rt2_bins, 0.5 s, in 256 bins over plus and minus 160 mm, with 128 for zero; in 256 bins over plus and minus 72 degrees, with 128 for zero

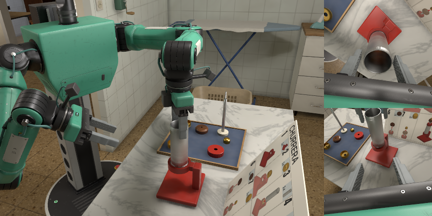R 613 -178 233, 41 75 -53, 88 -48 0, 59. L 703 -16 225, 0 0 -100, 87 -50 0, 64. Base. Camera 1165 -476 633, -67 58 -47, 67 74 -3

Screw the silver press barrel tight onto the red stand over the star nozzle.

0 128 128 128 128 128 128 118 128 128 128 128 128 184 218 128 128 128
